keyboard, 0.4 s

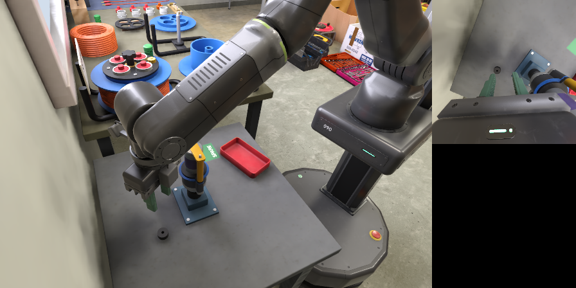R -101 470 328, 0 100 0, 48 0 88, 37. Base. Camera 1265, 3 69 73, 100 -4 0

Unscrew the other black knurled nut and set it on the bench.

> d8 r80 w43 e43
